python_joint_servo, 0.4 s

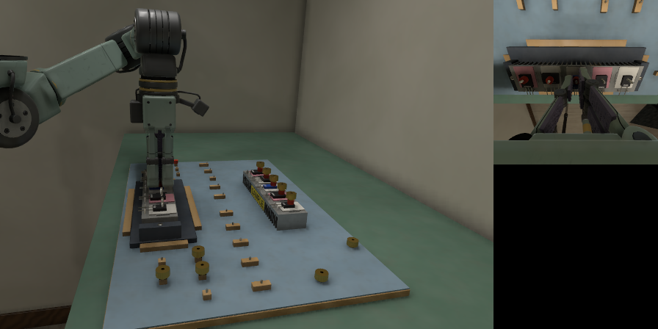R joints -30 110 69 133 61 91 -85, 454 -216 78, -1 0 -100, -37 -93 0, 9. Torso joints 570. Base. Camera 214 -783 292, 58 76 -29, 80 -60 5
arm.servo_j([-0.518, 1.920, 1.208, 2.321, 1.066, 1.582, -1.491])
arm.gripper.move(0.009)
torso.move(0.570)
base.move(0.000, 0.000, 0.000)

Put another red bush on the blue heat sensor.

arm.gripper.move(0.024)
